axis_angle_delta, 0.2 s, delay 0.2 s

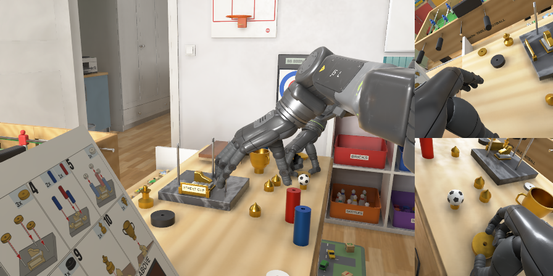R 277 -398 746, -9 32 -94, 96 29 0, 22, tips 17 21 106, 17 72 108, 6 43 70, -9 40 62, -21 40 56. L 480 -44 879, -2 -14 -99, -98 18 0, 96, tips 15 12 123, 21 -106 124, 4 -106 125, -13 -107 122, -28 -104 102. Base. Camera 596 604 1125, -4 -97 -25, -100 5 0

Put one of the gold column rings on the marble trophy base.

right position: 0.8 0.2 3.7; rotation: 0.05 0.09 0.99 0.5; gripper: 0.7; thumb: 0.0 0.4 -0.1; index: 0.1 -0.4 -0.1; middle: 0.0 0.0 -0.4; ring: 0.0 0.0 -0.3; little: 0.0 0.1 -0.3
left position: 0.0 0.0 0.0
base: 0.0 0.0 0.0
